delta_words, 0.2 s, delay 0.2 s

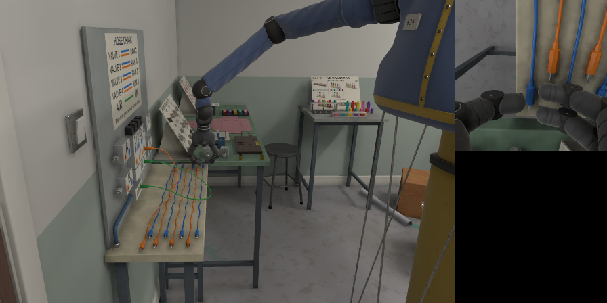R -111 585 1564, -4 98 17, -100 -3 -3, 13, tips 0 -18 158, 15 17 159, -15 17 160. Base. Camera 606, 0 32 95, 100 -1 0

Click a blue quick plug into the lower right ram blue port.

R left 2 down 9 away 4 tipaway 0 close 1t500500500i500501500m500501500 B500500500
